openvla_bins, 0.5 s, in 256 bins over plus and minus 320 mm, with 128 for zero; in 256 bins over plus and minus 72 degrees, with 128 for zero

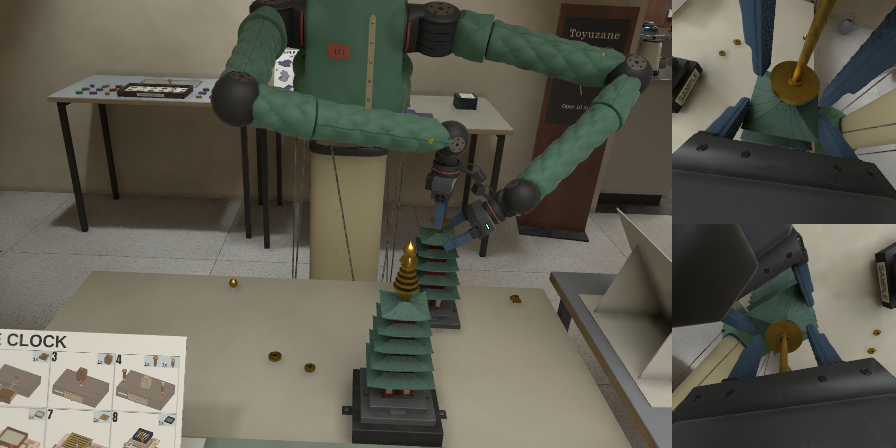R 264 -15 1412, -3 89 45, -33 41 -85, 61. L 283 33 1434, -83 49 28, 5 -44 90, 92. Base. Camera 889, 3 -90 -44

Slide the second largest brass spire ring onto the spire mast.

121 117 124 128 128 128 141 128 128 128 128 128 128 202 128 128 128
